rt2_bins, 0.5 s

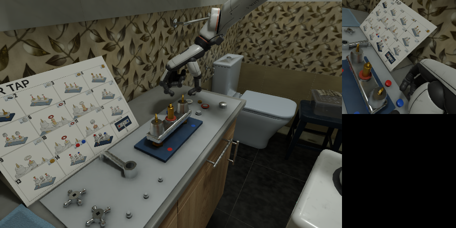R 656 -16 114, -11 10 -99, 74 68 -1, 32, tips 22 30 158, 23 103 160, 9 62 106, -14 57 94, -31 55 85. Base. Camera 192 515 453, 60 -61 -52, -72 -69 -2

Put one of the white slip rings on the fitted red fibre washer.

0 164 89 73 130 125 123 195 128 128 128 128 128 128 128 128 128 128 128 128 128 128 128 128 128 128
